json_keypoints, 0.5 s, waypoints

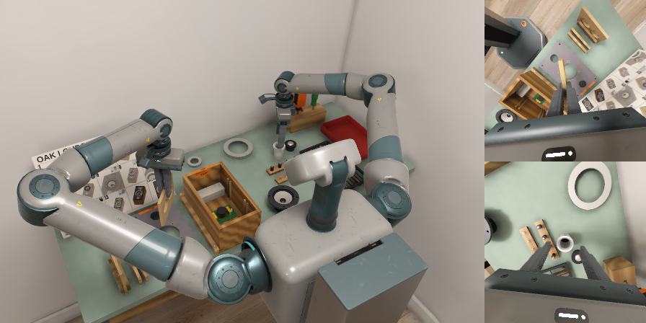R 691 -314 908, 0 0 -100, 89 -46 0, 75. L 487 239 1046, 0 0 -100, 58 81 0, 8. Base. Camera -396 460 1990, 64 -36 -68, -47 -88 2
{"right": {"points": [691.5, -314.7, 1028.2, 649.0, -292.6, 908.4, 733.2, -336.1, 908.0]}, "left": {"points": [486.9, 238.2, 1165.8, 495.0, 249.9, 1045.8, 478.8, 227.1, 1045.8]}, "base": [0.0, 0.0, 0.000]}

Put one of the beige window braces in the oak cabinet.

{"right": {"points": [691.5, -314.9, 1028.2, 649.1, -292.9, 908.4, 733.3, -336.3, 908.0]}, "left": {"points": [538.1, 105.1, 1176.4, 550.1, 109.7, 1056.4, 526.1, 101.4, 1056.4]}}
